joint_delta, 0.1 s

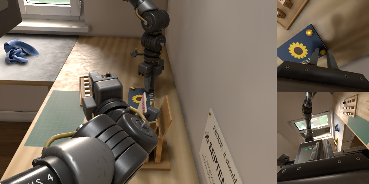R joints 61 50 -85 107 -22 53 -39, 392 -99 317, -40 92 0, 0 0 -100, 16. L joints 78 35 -115 76 -57 -2 -91, 545 336 42, 0 0 -100, 70 72 0, 26. Torso joints 812. Base. Camera 484 -581 602, 1 84 -54, 100 1 4

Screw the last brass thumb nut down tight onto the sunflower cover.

L468510569489459472764500 B500500500
